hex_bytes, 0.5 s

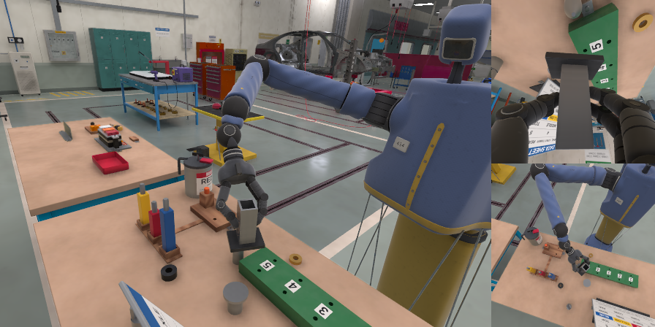R 20 445 656, 23 72 -66, 96 -8 25, 39, tips 0 -30 176, 15 31 178, -15 32 178. Base. Camera 657, 2 39 92, 100 -5 0

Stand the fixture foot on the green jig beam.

68CABEA294D47834CDD74800800800800800800800800800800800800
